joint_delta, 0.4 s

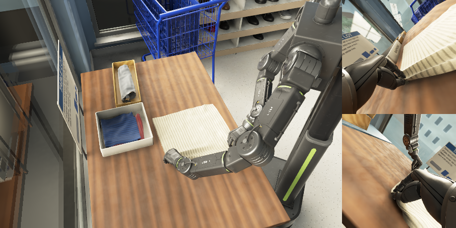R joints 25 -5 -102 82 -20 -49 69, 225 257 819, 10 26 -96, 60 76 27, 0, tips 13 31 105, 18 41 105, 2 39 105, -11 38 102, -23 40 92. L joints 17 63 -57 65 0 28 57, 463 427 817, 30 -17 -94, -81 47 -35, 0, tips 11 -32 105, 20 -40 105, 2 -40 106, -11 -38 102, -24 -40 92. Torso joints 843. Base. Camera 127 1059 1906, 31 -60 -74, -90 -43 -3

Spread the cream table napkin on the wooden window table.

R497512516519515505485500t502522491i498486493m502492497l500500500 L515515483522490484525500t503481492i497509496m503508496r500500500l500500500 B500500500
